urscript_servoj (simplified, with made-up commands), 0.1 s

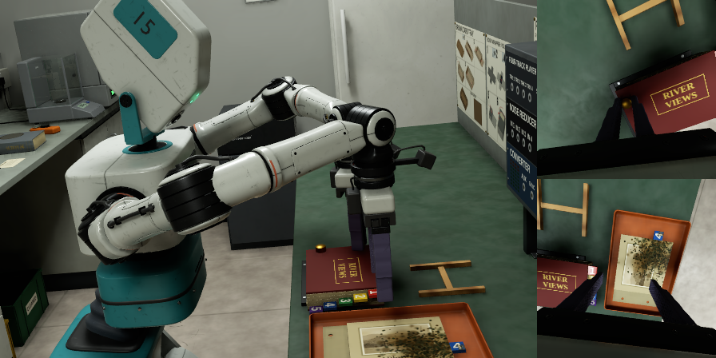R joints 122 46 -109 84 -69 96 35, 504 -292 102, 0 0 -100, 1 -100 0, 96. L joints 112 7 -101 76 -67 88 52, 480 -6 52, 0 0 -100, -24 -97 0, 21. Torso joints 240. Camera 443 -1336 608, -10 95 -29, 99 7 -11
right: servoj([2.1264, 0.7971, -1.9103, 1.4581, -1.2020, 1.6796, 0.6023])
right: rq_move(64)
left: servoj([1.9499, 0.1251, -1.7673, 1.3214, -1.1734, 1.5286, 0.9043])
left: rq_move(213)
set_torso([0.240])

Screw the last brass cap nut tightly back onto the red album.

left: servoj([1.9200, 0.1294, -1.7256, 1.3163, -1.2076, 1.5582, 0.3968])
left: rq_move(255)
